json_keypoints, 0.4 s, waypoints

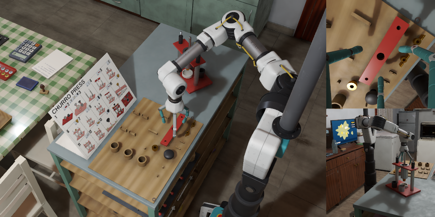R 439 -127 57, 0 0 -100, -100 0 0, 93, tips 0 -53 199, 46 27 200, -46 27 200. Base. Camera -22 767 1461, 31 -54 -78, -87 -50 0
{"arm": {"points": [439.4, -127.2, 177.0, 495.8, -126.9, 57.0, 382.7, -127.3, 57.1], "thumb": [0.0, -53.0, 199.4], "index": [45.7, 26.8, 199.8], "middle": [-45.6, 26.8, 199.6]}, "base": [0.0, 0.0, 0.000]}

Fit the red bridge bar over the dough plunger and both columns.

{"arm": {"points": [439.0, -127.5, 150.7, 495.6, -127.6, 30.6, 382.1, -127.0, 30.7], "thumb": [0.0, -52.3, 199.4], "index": [45.6, 26.2, 199.4], "middle": [-45.4, 26.3, 199.6]}, "base": [0.0, 0.1, 0.000]}
